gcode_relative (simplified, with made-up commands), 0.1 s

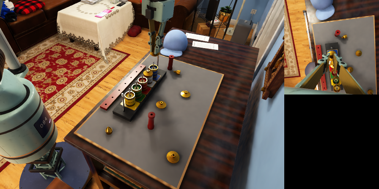R 691 271 202, 0 2 -100, 72 -70 -1, 15. Camera 622 -562 707, 0 70 -71, 100 0 0

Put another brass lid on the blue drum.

G91 G1 X-0.7 Y-2.8 Z-5.5 A0.0 B0.0 C0.0 S9.3
